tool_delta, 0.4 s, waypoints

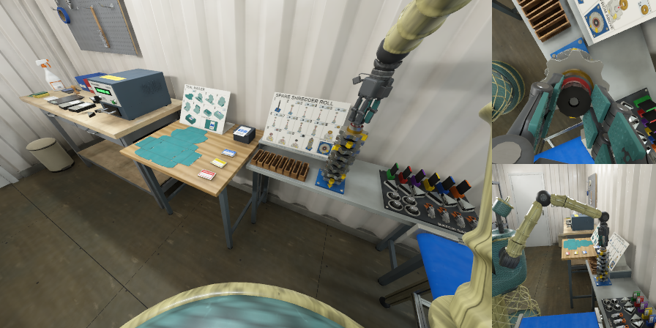R 462 285 628, 0 100 1, 95 0 31, 37. Base. Camera 615, 0 65 76, 100 0 0

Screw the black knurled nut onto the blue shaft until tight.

R500500499500500563513 B500500500
